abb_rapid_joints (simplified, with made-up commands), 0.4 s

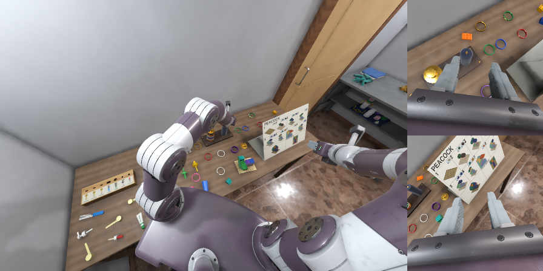R joints 30 -1 18 123 94 21 64, 462 -326 418, 71 1 -70, 1 -100 0, 43. L joints -15 25 50 66 76 -10 117, 628 78 264, 68 0 -73, 2 -100 2, 52. Torso joints 818. Base. Camera 12 24 906, 56 20 -80, 34 -94 0
T_ROB_R: MoveAbsJ [29.7,-1.0,18.4,122.7,93.7,21.2,63.8], v10, fine, tool0;
T_ROB_R: g_MoveTo 43.3;
T_ROB_L: MoveAbsJ [-14.9,24.7,49.9,65.7,76.0,-10.4,116.5], v10, fine, tool0;
T_ROB_L: g_MoveTo 52.4;
Set_torso [818.4];
Set_base [0.0,0.0,0.0];

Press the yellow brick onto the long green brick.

T_ROB_R: MoveAbsJ [29.7,-0.7,18.4,122.5,93.7,21.2,63.9], v60, fine, tool0;
T_ROB_L: MoveAbsJ [-15.0,25.1,49.5,65.8,76.3,-10.5,116.4], v60, fine, tool0;
Set_base [18.1,-17.3,0.0];
